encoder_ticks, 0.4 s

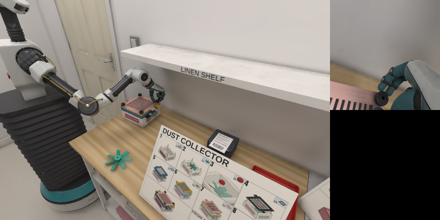R joints 31 43 90 39 -80 5, 551 -486 115, 0 0 -100, 100 -10 0, 26, tips 15 28 124, 25 69 125, 5 69 125, -9 40 62, -21 39 56. Torso joints 291. Base. Camera -14 -1216 647, 55 63 -55, 75 -66 -1
2399,2533,3074,2492,1140,2106,26,15,28,124,25,69,125,5,69,125,-9,40,62,-21,39,56,291,0,0,2048

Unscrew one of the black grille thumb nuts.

2480,2335,3008,1981,978,2564,19,15,30,124,24,65,125,6,64,125,-10,40,67,-21,39,60,291,0,0,2048
